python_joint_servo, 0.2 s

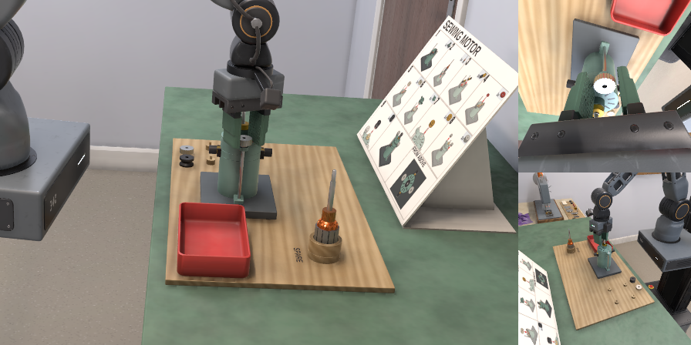R joints -7 17 116 0 46 65, 453 49 939, 0 0 -100, -85 -53 0, 33. Torso joints 482. Base. Camera 505 -1205 1409, -2 92 -39, 99 5 8
arm.servo_j([-0.127, 0.305, 2.029, -0.005, 0.809, 1.137])
arm.gripper.move(0.033)
torso.move(0.482)
base.move(0.000, 0.000, 0.000)

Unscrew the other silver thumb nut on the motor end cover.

arm.servo_j([-0.124, 0.302, 2.034, 0.004, 0.801, 1.652])
